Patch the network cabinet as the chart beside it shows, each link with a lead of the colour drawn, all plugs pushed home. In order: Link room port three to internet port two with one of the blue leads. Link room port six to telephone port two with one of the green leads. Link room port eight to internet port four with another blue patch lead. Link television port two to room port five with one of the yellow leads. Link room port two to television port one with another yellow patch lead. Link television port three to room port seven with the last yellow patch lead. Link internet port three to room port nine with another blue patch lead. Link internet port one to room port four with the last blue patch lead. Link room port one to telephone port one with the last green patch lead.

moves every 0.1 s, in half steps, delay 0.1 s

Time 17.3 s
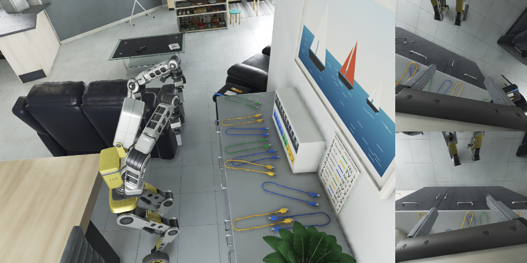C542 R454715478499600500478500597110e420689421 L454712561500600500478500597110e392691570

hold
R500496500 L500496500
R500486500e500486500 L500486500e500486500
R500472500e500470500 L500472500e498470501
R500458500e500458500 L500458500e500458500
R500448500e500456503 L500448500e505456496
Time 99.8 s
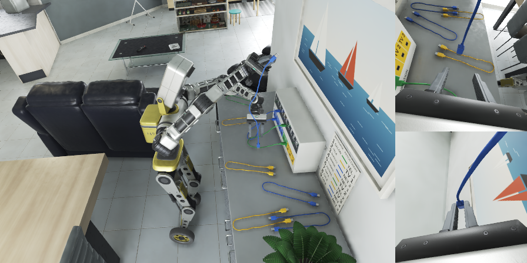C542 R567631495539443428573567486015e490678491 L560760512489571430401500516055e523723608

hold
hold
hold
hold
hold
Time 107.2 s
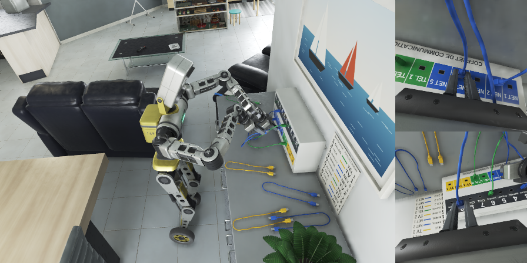C542 R566737497571571499501501600015e496711434 L601781549573569501498501600015e524714603

L527500501e504500486
R504502499500498500500 L531500500e504504486
L530500501
L527502501
L528502503
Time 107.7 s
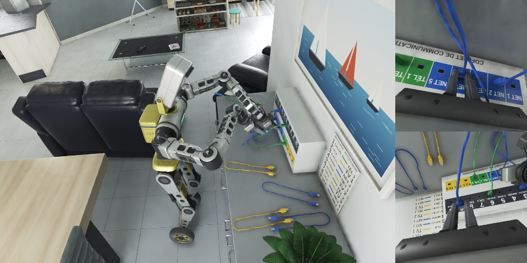C542 R565737497571570499500501600015e495711433 L602780549572570500499500600015e524713601

L527502501
L517500502
L506500501
L500500500
L497500500
L497500500
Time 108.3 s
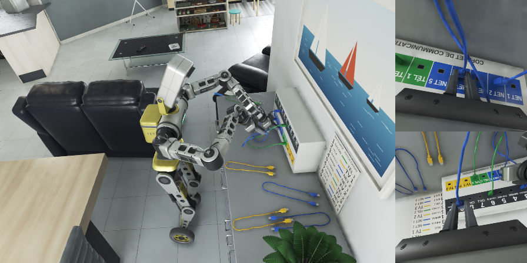C542 R566737497571571499500501600015e495711433 L602781549572569500499501600015e524713603

hold
hold
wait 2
L504500499
L511500501
L508500501
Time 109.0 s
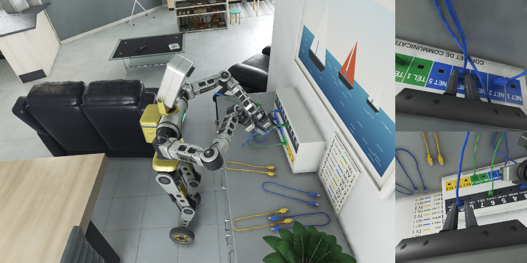C542 R566737497571570499500501600015e495711433 L602781549572569500499501600015e524713602

L504500502500502500515
L503500500
L500502500500500500500
hold
L497498500
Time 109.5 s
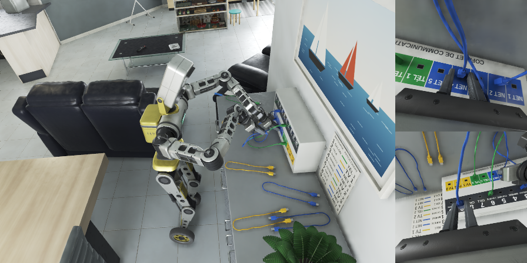C542 R566737497571571499500501600015e495711433 L603781550572569500500501600030e524713603

L490488500
R504504505 L480474501
R520524525 L469456500e487466521
R540544542 L459446500e484456521
R552550538 L454436501
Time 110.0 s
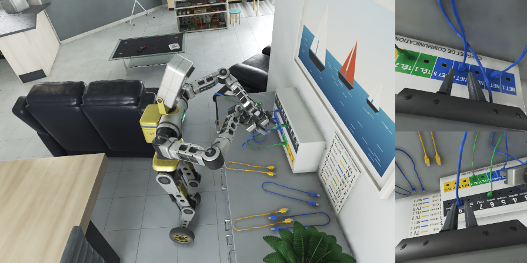C542 R570742501571571499500501600015e499713438 L596772549572569500500501600030e521707606

R555542522 L450428502
R556536508 L446422498
R557534503 L446422498
R557534503 L446424503e471456524
R552532504 L445422509500500497500e466456525
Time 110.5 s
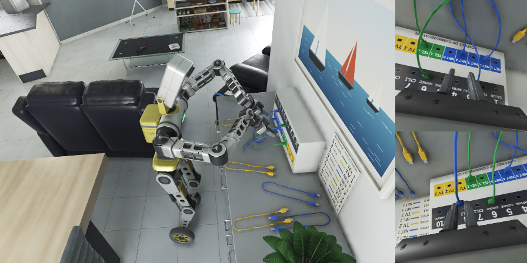C542 R585752504571571499500501600015e504719447 L582752550572569500500501600030e515696614

R533520502 L446422519501500494500e461462535
L446426526501500494500e459470539
L454436525501498494500e462476536
L464450522501498494500
L482474512
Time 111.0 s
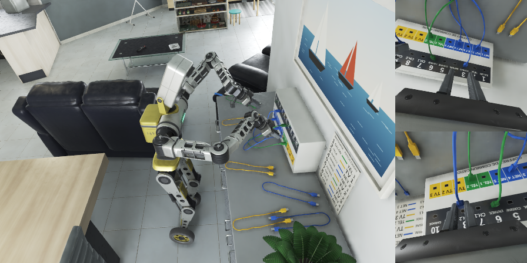C542 R589755505571571499500501600015e505721449 L569734556576565500499501600030e505688623

L495492504
hold
hold
R516498497501500502500
R531496493
R535498495
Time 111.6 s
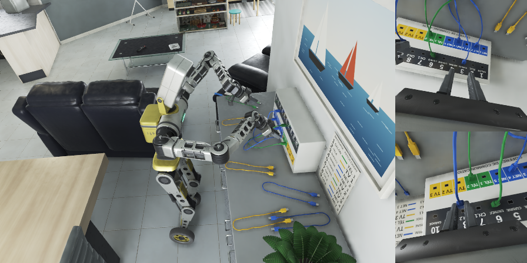C542 R592755504570571500500500600015e505721451 L569733556576565500499501600030e504688624

R527500498
R521500501502500499500
R516500500
R513500500
R511500501
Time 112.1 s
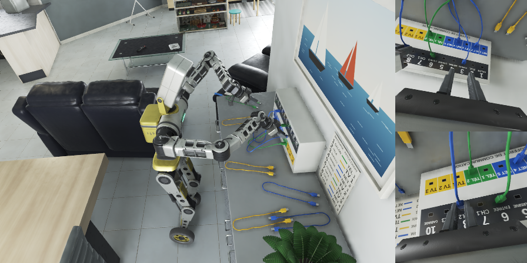C542 R598755504571571500500500600015e506721455 L569733556576565500499501600030e504688624

R511500501
R513500500
R520500499
R527502498
R528502500
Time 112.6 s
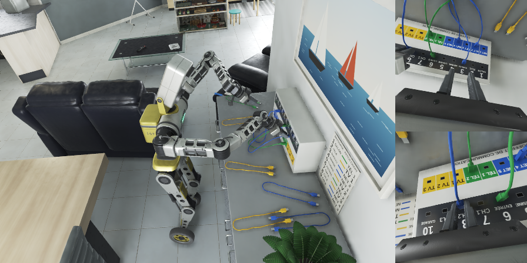C542 R601754504570572500500499600015e507721458 L568733556576565500499501600030e504688624

R533502499
R530502499
R533502499
hold
R530502499
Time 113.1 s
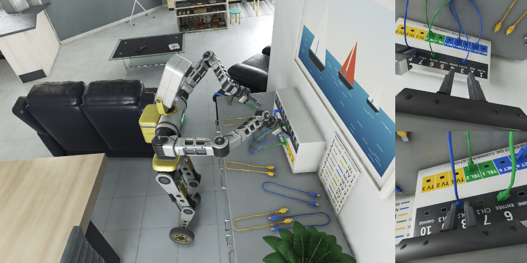C542 R602754504568573500500500600015e508721461 L567732556577564500499500600030e504688624

R520502499e500494497 L510506502
R510502500
R504502499
R500500500
R500500500
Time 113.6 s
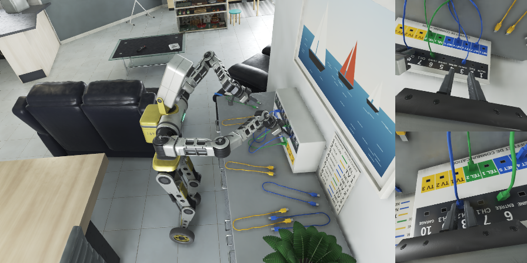C542 R602754504570571500500500600015e507721458 L569733556576565500499501600030e504688624

hold
hold
R506500501
R511500501
R508500501
R503500500502500499515
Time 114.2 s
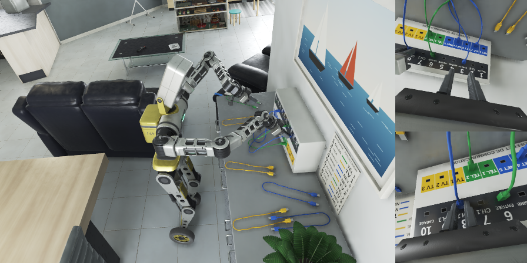C542 R602754504570572500500500600015e507721459 L568733556576565500499501600030e504688624

hold
hold
hold
R497498500 L500500497502502499500
R490488500 L509498485500510490500
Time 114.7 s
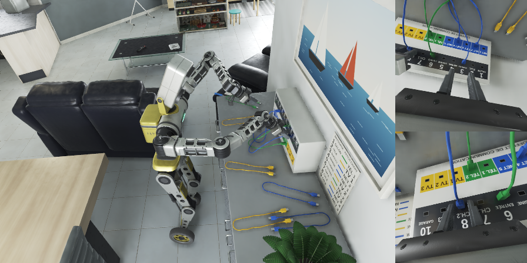C542 R602754504570571501500499600030e507721458 L569733556576565500499500600030e504688624

R480474498 L514496470499518480500
R469460500 L518494465498522476500
R457450499 L515496464499522477500
R446446501 L511498478499514486500
R435446497e483466460 L504500492501506494500
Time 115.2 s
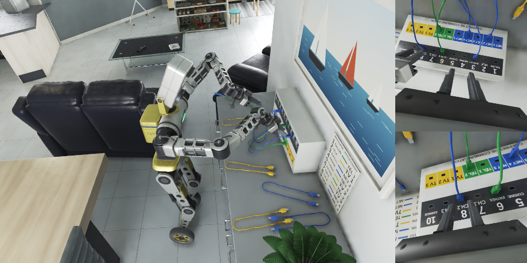C542 R594745504571571501500499600030e505716451 L572732549585551487515500599030e506691624

R427450490499502498500e477466454
R425454479499504496500
R430466456498506491500
R439478436500508487500
R446490422500510484500
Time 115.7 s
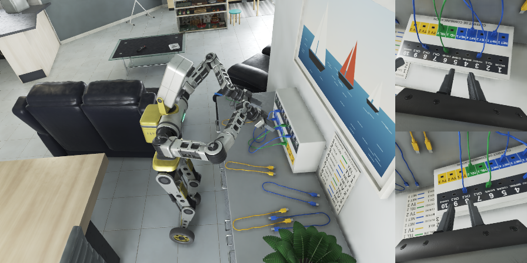C542 R576734497574567498503500600030e497710436 L572732548586550486517499599030e506692624

R451496416499512483500
R453500412498512481500e440512425
R456500415498512481500e437506433
R460498427497512484500e444510445
R470498445498508488500e455510462
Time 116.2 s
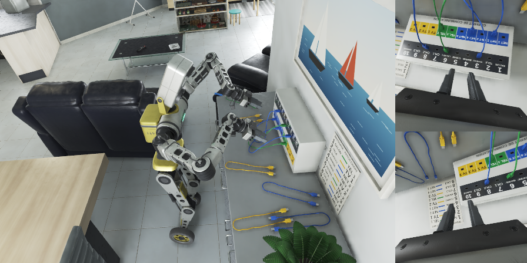C542 R563732475584554489513500599030e481713417 L572732548586550486517499599030e506691624

R485500469499504493500e474508478
hold
L500500500
hold
hold
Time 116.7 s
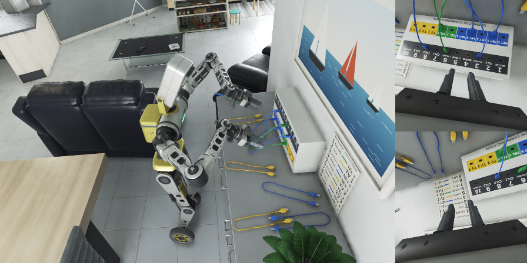C542 R560732470586550486516500599030e478715414 L572732548586550486516499599030e506691624

hold
R510524502502504506506
R521552503502510512500
R529578504504514517500
R535590505505514519500
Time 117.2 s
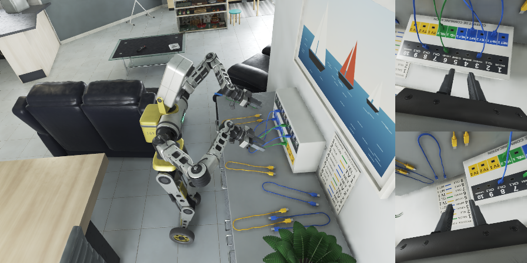C542 R563742470581556482522499598036e483718418 L572732548586550486516499599030e506691624

R536596506505514519500e537528532
R534596506504514517500e535528533
R528590505504512515500e530528530
R521586503503508510500
R514580501502506509500
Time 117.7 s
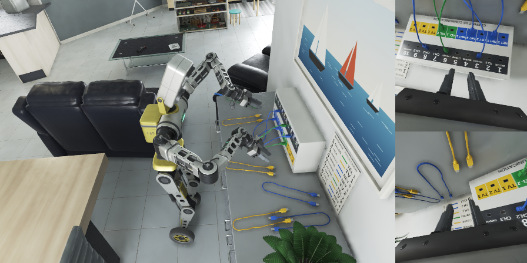C542 R571767471569568476533500594036e491726426 L572732548586550486516499599030e506691624

R510574502502504506500
R505564503501504504500
R503548500
R503526500
hold
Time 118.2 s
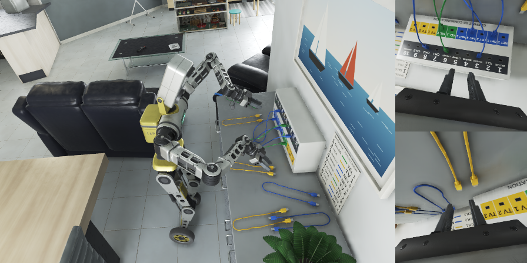C542 R573781472566571475536500593036e493733429 L572732548586550486516499599030e506691624

hold
hold
hold
R505524496501500502500
R511548494501502504500e505512509
R509552495
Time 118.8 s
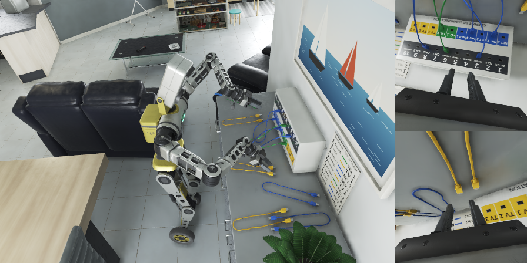C542 R574786471565572475536500593036e493735430 L572732548586550486516499599030e506691624

R506538498
R500530500
R500524500
R500514500
hold
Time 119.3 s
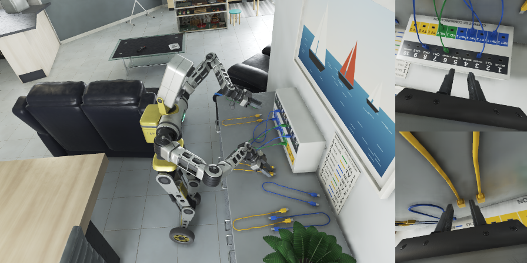C542 R575794471564572474537500593036e494738431 L572732548586550486516499599030e506691624

hold
R500500500500500500464
hold
hold
hold
hold
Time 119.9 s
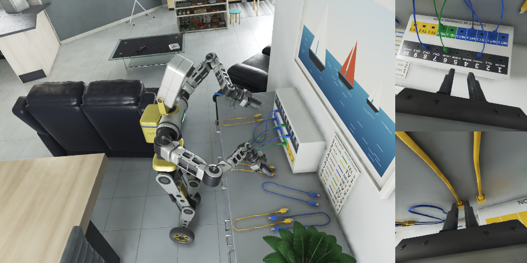C542 R575794471564572474537500593015e494738431 L572732548586550486516499599030e506691624

hold
R496478501499500498500 L500500500500500500525
R494454502496498498500
R493428504495498497500
R488416505493498498500e500454490
R490402503486496496500
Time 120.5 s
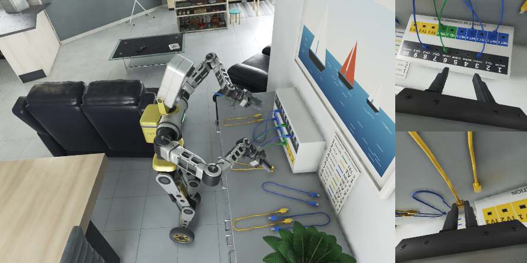C542 R573780472566570473535503594015e493732429 L572732548586550486517499599055e506691624

R491396502479496494500 L499502498498498501500
R497388503474496490500 L497508490492492512500
R500382503468494490500e509438514 L493516479484486521500e512490474
R503380503464492488500e508432519 L492524468477480532500e519490463
R503380503461494488500e507436521 L488530461472474539500e524496457
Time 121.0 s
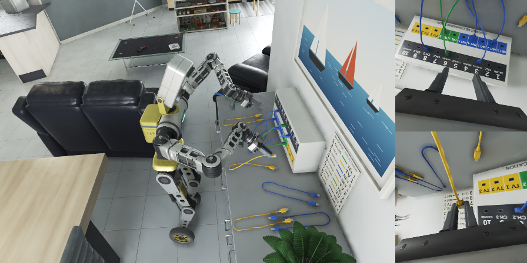C542 R572750472573556461531524592015e495717431 L571735544579560488506511599055e509690619

R501380502463496489500e503438523 L486532457470472543500e527502457
R500378503463498489500e500438526 L484532456470472543500e525508461
R500378503463500489500e499438527 L486530455468472542500e523512462
R501380504462500492500e497438531 L486530455468472542500
R501378504462502492500e494438534 L486528455469472541500
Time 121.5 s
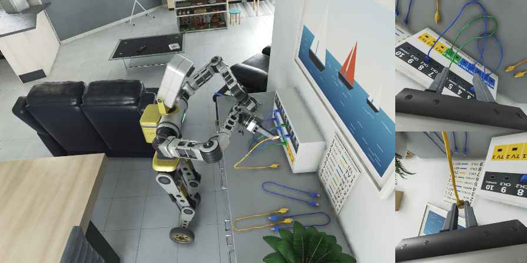C542 R572718473578533447532552579015e495700438 L567743532553583485471534589055e515692609

R498380504462506492500e492442535 L485528453470472543500
R498380504461508491500e491442539 L483528452470472543500
R499382506460510492500e489442543 L485526453469472541500
R497382505459514495500e487446547 L485526453469472541500
R495382507461516496500e487452550 L486524452468472542500
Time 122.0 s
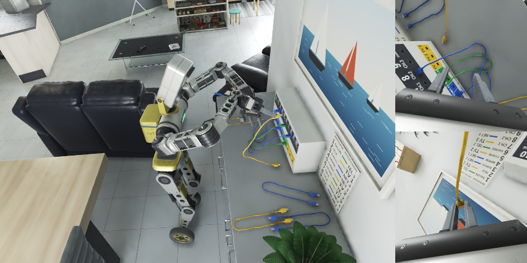C542 R572686474575506434542574553015e493685449 L563751520524593471435538566055e521699602

R495382507462518495500e486456553 L486524452468472542500
R495384507465520495500e486460558 L486522452469472541500
R495384509466522497500e487464563 L485522450469472541500
R494382508467524498500e489472566 L486522449469472541500
R494384508470526499500e493480573 L488520451469472541500
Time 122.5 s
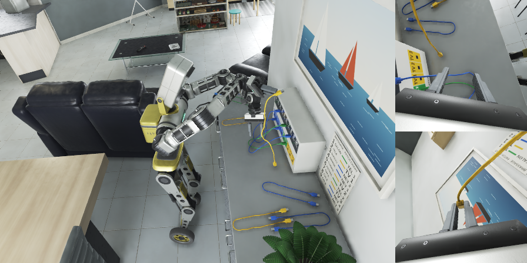C542 R571654476560481423550584518015e489674465 L559757506499585447409522537055e524711598

R495388507473526499500e495490579 L489520452469472541500
R495404507479524499500 L492514460474476534500
R494426505483518498500 L495512468480482527500
R497460503489510499500 L496506483489490515500
R499486498
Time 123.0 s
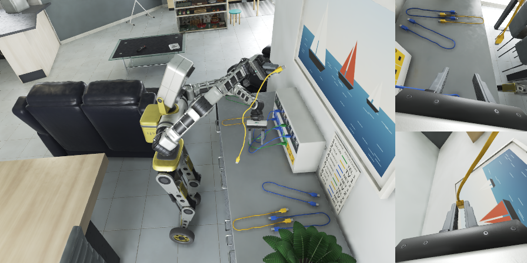C542 R569632477545466418552585493015e489675482 L557761497489571430401500516055e526721597

R500498497500500500500 L499498498
L500500500500500500500
R500502500 L500500500
hold
hold
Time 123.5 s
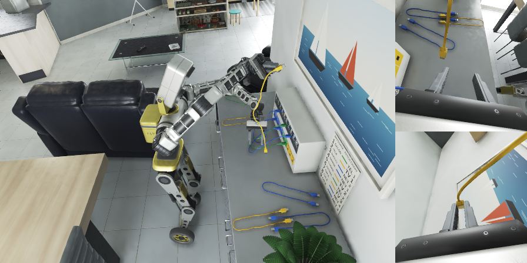C542 R569632477545466418552585493015e489675482 L557760497489570430401500516055e526721597

hold
hold
hold
hold
hold
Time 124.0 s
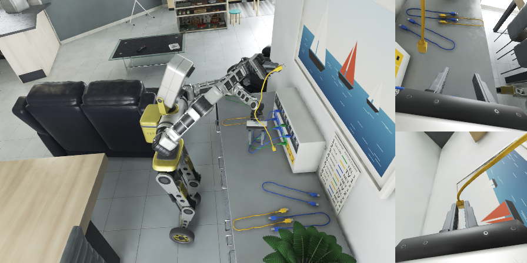C542 R569632477545466418552585493015e489675482 L557760497489571430401500516055e526721597

hold
hold
hold
hold
hold
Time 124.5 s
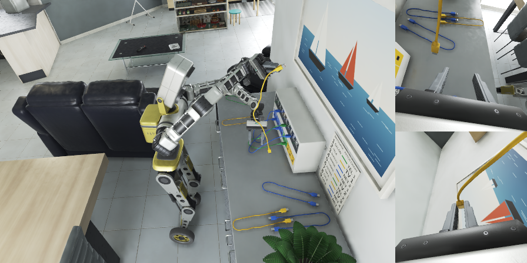C542 R569632477545466418552585493015e489675482 L557760497489571430401500516055e526721597

hold
hold
hold
hold
hold
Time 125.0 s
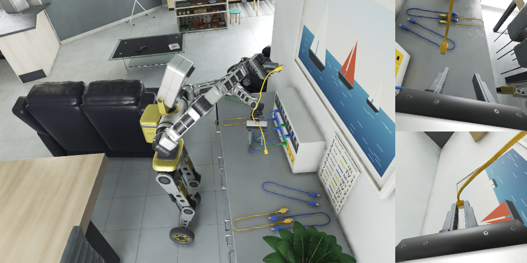C542 R569632477545466418552585493015e489675482 L557760497489571430401500516055e526721597

hold
hold
hold
hold
hold
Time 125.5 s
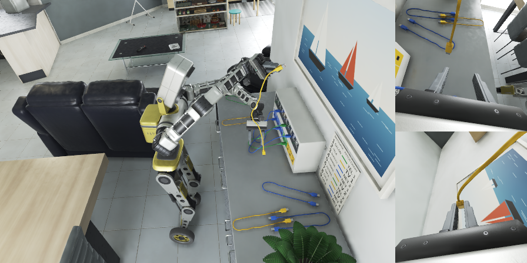C542 R569632477545466418552585493015e489675482 L557760497489571430401500516055e526721597

hold
hold
hold
hold
hold
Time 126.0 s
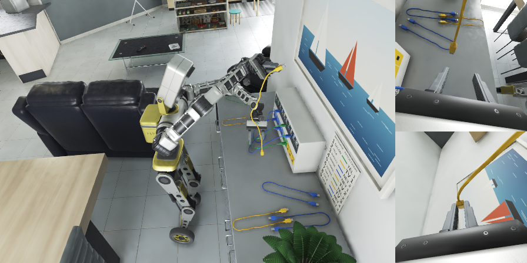C542 R569632477545466418552585493015e489675482 L557760497489571430401500516055e526721597

hold
hold
hold
hold
hold
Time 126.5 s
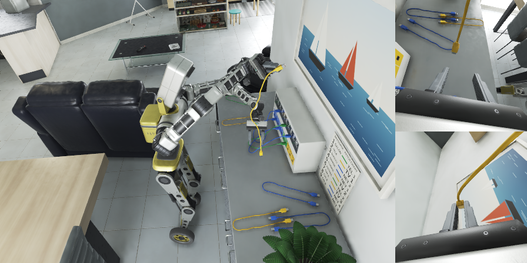C542 R569632477545466418552585493015e489675482 L557760497489571430401500516055e526721597

hold
hold
hold
hold
hold
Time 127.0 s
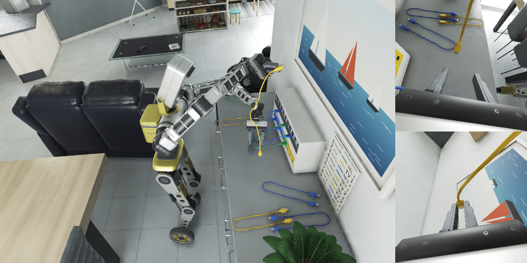C542 R569632477545466418552585493015e489675482 L557760497489571430401500516055e526721597

hold
hold
hold
hold
hold
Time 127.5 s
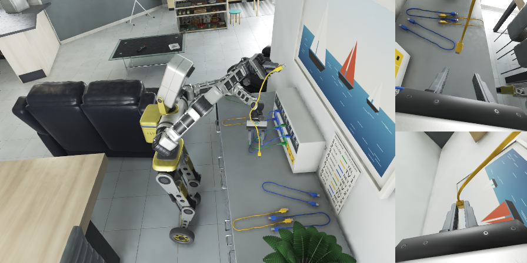C542 R569632477545466418552585493015e489675482 L557760497489571430401500516055e526721597

hold
hold
hold
hold
hold
